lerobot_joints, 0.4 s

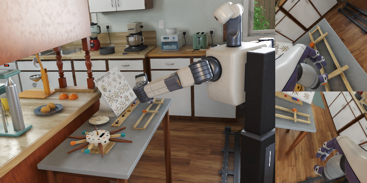R joints 89 71 -92 127 55 -68 63, 499 -271 1016, 0 0 -100, 100 1 0, 17, tips 15 31 124, 24 63 126, 6 64 125, -10 40 66, -21 39 60. L joints 65 23 -70 65 77 -53 -19, 675 63 887, -1 0 -100, -60 80 1, 17, tips 14 -31 124, 24 -63 126, 7 -63 125, -10 -41 66, -22 -39 59. Torso joints 729. Base. Camera -872 1264 1593, 78 -55 -30, -60 -80 -8
{"right_j1.pos": 88.9, "right_j2.pos": 71.0, "right_j3.pos": -92.5, "right_j4.pos": 127.0, "right_j5.pos": 55.1, "right_j6.pos": -67.9, "right_j7.pos": 63.0, "right_grip.pos": 18, "right_thumb_x.pos": 15.2, "right_thumb_y.pos": 30.9, "right_thumb_z.pos": 124.3, "right_index_x.pos": 23.6, "right_index_y.pos": 62.9, "right_index_z.pos": 125.7, "right_middle_x.pos": 6.3, "right_middle_y.pos": 63.7, "right_middle_z.pos": 125.2, "right_ring_x.pos": -9.8, "right_ring_y.pos": 39.8, "right_ring_z.pos": 66.0, "right_little_x.pos": -21.0, "right_little_y.pos": 38.8, "right_little_z.pos": 59.9, "left_j1.pos": 65.1, "left_j2.pos": 22.8, "left_j3.pos": -70.4, "left_j4.pos": 64.7, "left_j5.pos": 76.9, "left_j6.pos": -53.3, "left_j7.pos": -18.9, "left_grip.pos": 18, "left_thumb_x.pos": 14.4, "left_thumb_y.pos": -30.8, "left_thumb_z.pos": 124.0, "left_index_x.pos": 24.1, "left_index_y.pos": -62.8, "left_index_z.pos": 125.6, "left_middle_x.pos": 6.6, "left_middle_y.pos": -62.9, "left_middle_z.pos": 125.2, "left_ring_x.pos": -9.8, "left_ring_y.pos": -40.6, "left_ring_z.pos": 65.6, "left_little_x.pos": -21.7, "left_little_y.pos": -38.5, "left_little_z.pos": 59.5, "t1.pos": 729.2, "forward.pos": 0.0, "left.pos": 0.0, "turn_left.pos": 0.0}

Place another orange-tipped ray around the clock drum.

{"right_j1.pos": 88.9, "right_j2.pos": 71.1, "right_j3.pos": -92.5, "right_j4.pos": 127.0, "right_j5.pos": 55.1, "right_j6.pos": -67.8, "right_j7.pos": 63.0, "right_grip.pos": 18, "right_thumb_x.pos": 15.3, "right_thumb_y.pos": 30.7, "right_thumb_z.pos": 124.3, "right_index_x.pos": 23.6, "right_index_y.pos": 62.9, "right_index_z.pos": 125.7, "right_middle_x.pos": 6.3, "right_middle_y.pos": 63.7, "right_middle_z.pos": 125.1, "right_ring_x.pos": -9.8, "right_ring_y.pos": 39.8, "right_ring_z.pos": 65.9, "right_little_x.pos": -20.8, "right_little_y.pos": 38.7, "right_little_z.pos": 60.0, "left_j1.pos": 63.4, "left_j2.pos": 21.6, "left_j3.pos": -70.3, "left_j4.pos": 62.1, "left_j5.pos": 76.8, "left_j6.pos": -51.4, "left_j7.pos": -21.3, "left_grip.pos": 17, "left_thumb_x.pos": 13.6, "left_thumb_y.pos": -30.6, "left_thumb_z.pos": 124.1, "left_index_x.pos": 24.1, "left_index_y.pos": -62.9, "left_index_z.pos": 125.6, "left_middle_x.pos": 6.6, "left_middle_y.pos": -63.0, "left_middle_z.pos": 125.1, "left_ring_x.pos": -9.8, "left_ring_y.pos": -40.6, "left_ring_z.pos": 65.7, "left_little_x.pos": -21.3, "left_little_y.pos": -38.6, "left_little_z.pos": 59.0, "t1.pos": 729.2, "forward.pos": 0.0, "left.pos": -0.1, "turn_left.pos": 0.0}
